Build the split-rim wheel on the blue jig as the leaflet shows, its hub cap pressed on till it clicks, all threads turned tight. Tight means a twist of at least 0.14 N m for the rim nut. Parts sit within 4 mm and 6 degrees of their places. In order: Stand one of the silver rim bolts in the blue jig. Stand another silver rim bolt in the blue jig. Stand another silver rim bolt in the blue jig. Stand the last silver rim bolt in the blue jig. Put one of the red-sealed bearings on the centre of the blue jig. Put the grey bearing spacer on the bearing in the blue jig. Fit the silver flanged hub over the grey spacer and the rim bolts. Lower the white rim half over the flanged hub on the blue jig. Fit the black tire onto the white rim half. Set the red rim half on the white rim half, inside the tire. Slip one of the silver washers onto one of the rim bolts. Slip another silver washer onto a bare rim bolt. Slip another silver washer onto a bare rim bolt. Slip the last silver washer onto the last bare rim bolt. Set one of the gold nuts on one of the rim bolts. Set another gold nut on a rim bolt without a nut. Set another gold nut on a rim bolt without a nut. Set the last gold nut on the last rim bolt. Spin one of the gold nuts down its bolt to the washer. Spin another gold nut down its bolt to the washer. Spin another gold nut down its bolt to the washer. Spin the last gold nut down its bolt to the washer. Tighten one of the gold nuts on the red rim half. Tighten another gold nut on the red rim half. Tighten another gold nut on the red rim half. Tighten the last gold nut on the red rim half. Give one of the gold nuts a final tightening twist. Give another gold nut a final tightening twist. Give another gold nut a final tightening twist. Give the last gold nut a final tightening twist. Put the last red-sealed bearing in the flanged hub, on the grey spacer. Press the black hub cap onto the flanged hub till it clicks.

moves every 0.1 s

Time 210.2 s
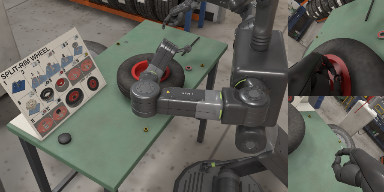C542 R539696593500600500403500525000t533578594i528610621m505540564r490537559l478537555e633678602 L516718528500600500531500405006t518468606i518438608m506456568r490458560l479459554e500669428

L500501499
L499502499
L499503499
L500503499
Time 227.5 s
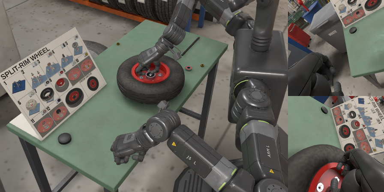C542 R502708510496599515404500473011t518528606i518566607m506544574r490540566l478539559e555639581 L486696389500600500597500476009t518470606i518435608m506457574r490460566l478461559e569666336

R498502449495498499500t500499500e469498466
R498502449495497499500t500499500
R498501448495497499500i500501500
R499502448495497499500t500499500
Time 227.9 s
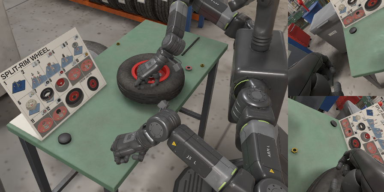C542 R501709487498600509405500470013t518527606i518567608m506544574r490540566l478539559e542639566 L487695389500600500597500476009t518470606i518435608m506457574r490460566l478461559e569666336

R499502448495498499500
R499505449495497499500t500499500i500501500
R498510451495497499500
R499523461496498499500
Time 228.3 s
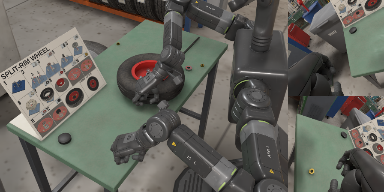C542 R500712465500600502406500466014t518526606i518568608m506544574r490540566l478539559e533643550 L487695389500600500597500476009t518470606i518435608m506457574r490460566l478461559e569666336

R499538474497499500500
R500544488
R500542497
R501528501
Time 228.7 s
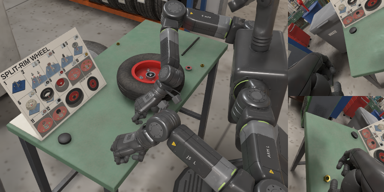C542 R500728458500600500406500465014t518526606i518568608m506544574r490540566l478539559e529654542 L487695389500600500597500476009t518470606i518435608m506457574r490460566l478461559e569666336

R501512501
hold
hold
hold
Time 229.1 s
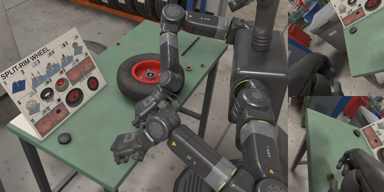C542 R500732458500600500406500465014t518526606i518568608m506544574r490540566l478539559e528656542 L487695389500600500597500476009t518470606i518435608m506457574r490460566l478461559e569666336

R501509501
R500518501
R500519501
R500512501500501500500e498505494
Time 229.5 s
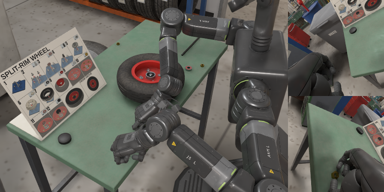C542 R500738458500600500406500465014t518526606i518568608m506544574r490540566l478539559e528660541 L487695389500600500597500476009t518470606i518435608m506457574r490460566l478461559e569666336

R501505501e499500495
Re500499498
hold
Rt500503500i500498500
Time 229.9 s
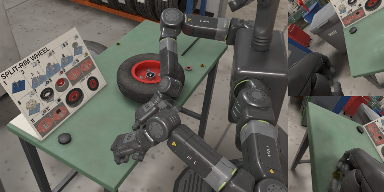C542 R500739458500600500406500466014t518526606i518568607m506544574r490540566l478539559e528660541 L487695389500600500597500476009t518470606i518435608m506457574r490460566l478461559e569666336

Rt500505500i500496500
hold
Ri500496501
Ri500496501
Rt500501500i501496500
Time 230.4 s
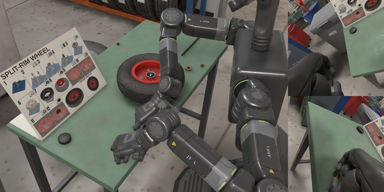C542 R500739458500600500406500466007t518531606i518563607m506544574r490540566l478539559e528660541 L487695389500600500597500476009t518470606i518435608m506457574r490460566l478461559e569666336

Rt500502500i501495500
Rt500499500i500499500
Rt500502499i500498499m500500498r500500498l501501499
Rt500503498m500500497r500500497l501501497
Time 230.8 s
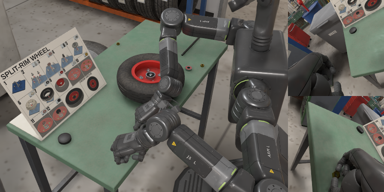C542 R500739458500600500406500466006t517531606i518561608m506544573r490540566l479539559e528660541 L487695389500600500597500476009t518470606i518435608m506457574r490460566l478461559e569666336

Rt500504499i500496499m500500497
Rm500500497r500500497l500500498
Rm500500497r500500497l500500498
Rm500500497l500500498
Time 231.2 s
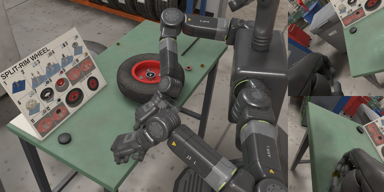C542 R500739458500600500406500466005t517532606i518560608m507544569r490540562l479540556e528660541 L487695389500600500597500476009t518470606i518435608m506457574r490460566l478461559e569666336

Rt501503498m500500497r500500497l500501498
hold
R500490501m500500497r499501498l500501498
R500473501
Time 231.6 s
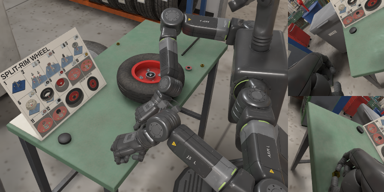C542 R500738458500600500406500466005t518532606i518561608m507544566r490540559l478541553e528660541 L487695389500600500597500476009t518470606i518435608m506457574r490460566l478461559e569666336

R500455501
R501446502i501496498m500501500r500501499
R502446510
R505453523500502499500
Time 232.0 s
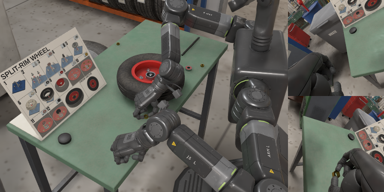C542 R500718459500600500406499466005t518533606i518561608m507545565r490542558l478541553e531647544 L487695389500600500597500476009t518470606i518435608m506457574r490460566l478461559e569666336

R506466539500504499500
R507481550500505500500
R508493556500506500500
R508498557501507500500
